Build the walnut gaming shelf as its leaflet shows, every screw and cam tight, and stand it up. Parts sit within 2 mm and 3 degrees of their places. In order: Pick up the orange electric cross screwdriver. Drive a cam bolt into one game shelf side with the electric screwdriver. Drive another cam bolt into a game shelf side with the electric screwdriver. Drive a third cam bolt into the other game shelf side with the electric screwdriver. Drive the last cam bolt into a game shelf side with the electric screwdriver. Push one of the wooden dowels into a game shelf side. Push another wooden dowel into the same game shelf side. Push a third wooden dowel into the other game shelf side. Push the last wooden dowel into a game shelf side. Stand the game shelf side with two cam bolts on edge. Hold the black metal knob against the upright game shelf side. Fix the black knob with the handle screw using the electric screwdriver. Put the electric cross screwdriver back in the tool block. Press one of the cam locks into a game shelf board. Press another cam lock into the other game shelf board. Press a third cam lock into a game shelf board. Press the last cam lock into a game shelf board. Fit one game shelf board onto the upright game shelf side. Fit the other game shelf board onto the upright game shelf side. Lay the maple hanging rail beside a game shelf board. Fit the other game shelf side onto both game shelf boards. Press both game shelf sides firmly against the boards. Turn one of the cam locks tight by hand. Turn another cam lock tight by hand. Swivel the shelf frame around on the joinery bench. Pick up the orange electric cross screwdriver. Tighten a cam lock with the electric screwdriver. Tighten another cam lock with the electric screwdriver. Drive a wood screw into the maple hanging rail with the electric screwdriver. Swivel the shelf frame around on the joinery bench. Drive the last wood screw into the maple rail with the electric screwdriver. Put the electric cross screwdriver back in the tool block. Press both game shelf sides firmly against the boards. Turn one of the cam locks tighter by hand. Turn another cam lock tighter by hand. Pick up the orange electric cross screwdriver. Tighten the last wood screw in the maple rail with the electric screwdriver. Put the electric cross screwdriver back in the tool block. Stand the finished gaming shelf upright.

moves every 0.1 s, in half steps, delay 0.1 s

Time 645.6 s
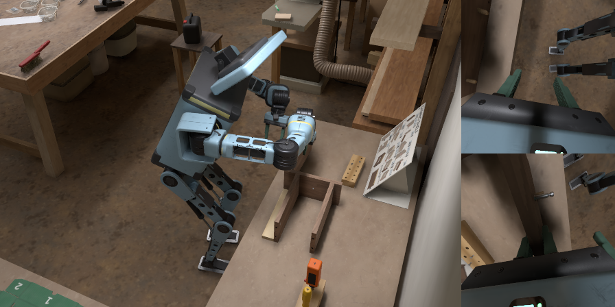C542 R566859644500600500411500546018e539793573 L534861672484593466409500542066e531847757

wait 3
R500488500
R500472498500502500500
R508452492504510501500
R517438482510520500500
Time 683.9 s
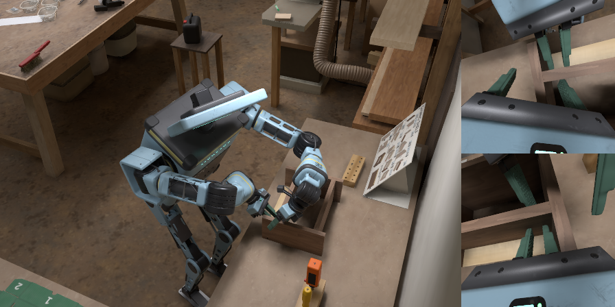C542 R529859545564573474462500408020e480771501 L528851534451587505568535564085e565814608

R538494481 L464496514
L462496511
L462496511
hold
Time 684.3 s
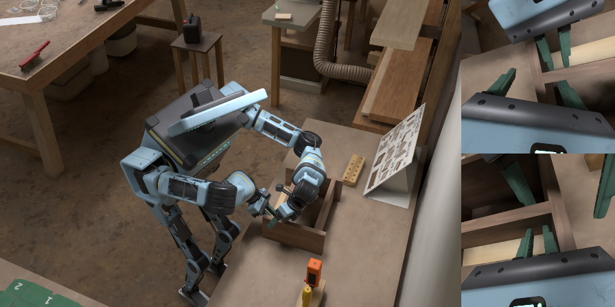C542 R529860545562574475462500408020e480771501 L528851535453588504571534562086e566814609

hold
hold
R538492479 L463500509
L463502509
R538492479 L462504511
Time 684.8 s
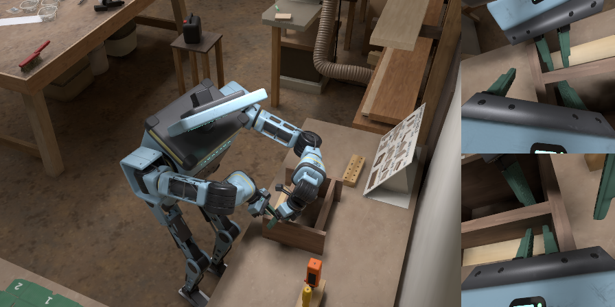C542 R529860545562574475462500407020e480771501 L528851535454589504571534561086e566814608

L460508511
L460512511
L460514511
L460518511
L460522511
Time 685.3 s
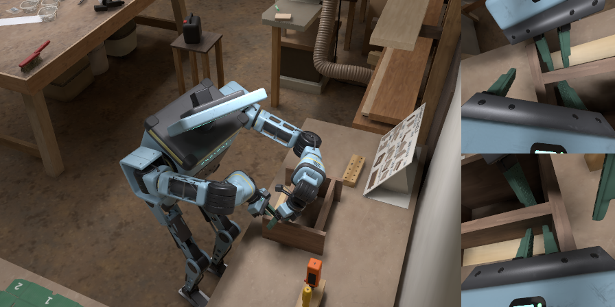C542 R529859545562574475462500407020e480771501 L528851535454589505572533561086e565814608

L460522511508492516500
L460522511
hold
hold
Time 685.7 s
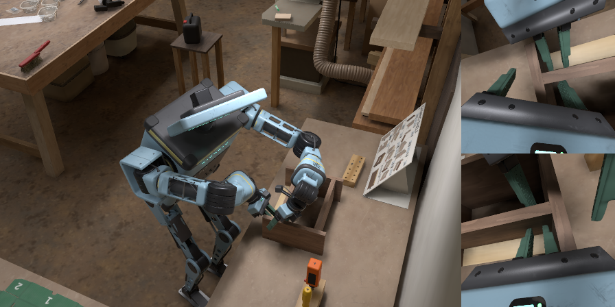C542 R529860545562574475462500407020e480771501 L528852535454589506572533562086e565814608

hold
hold
R534492480 L463516509
R529492483 L468514506e498516508
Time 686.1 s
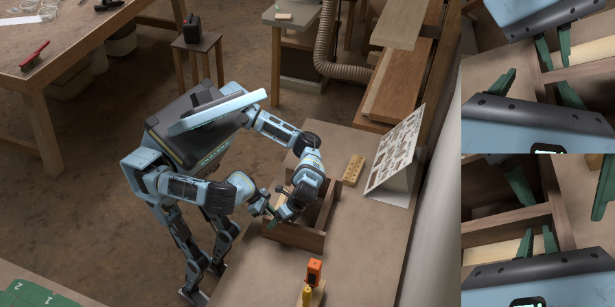C542 R529859545562574475462500407020e480771501 L528852535454589506572533562086e565814608

R522492487 L474512504
R513494489 L481508501
R506496493 L488506499
R499498498 L493502496
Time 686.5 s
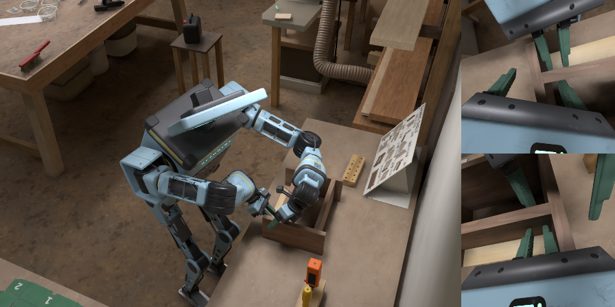C542 R529859545564572474462500408020e480771501 L528852535452588507571533563085e565813607

R496498501 L499498496
R493500502 L503496495
L505496497
hold
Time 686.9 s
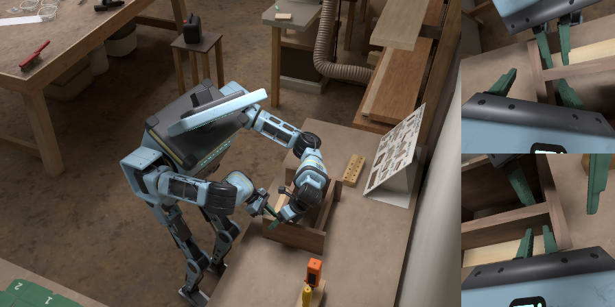C542 R528858545565571473461500408020e480772501 L528852534449586507568535564084e565814607

hold
hold
R502500499 L499500504
R507500498e501496504 L497500505
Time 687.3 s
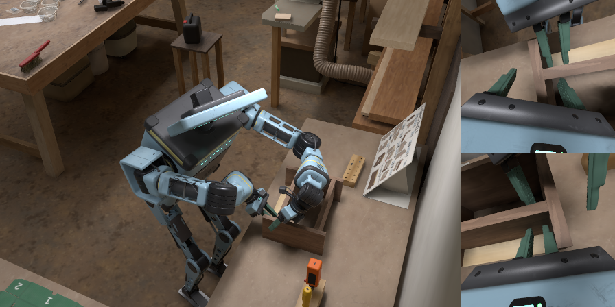C542 R528859545565571473461500408020e480772501 L529852534448585506567536565084e565814607

R511500497e501494504 L492500506
R514500495 L486498507
R519498490 L479498509
R524496487 L473496510
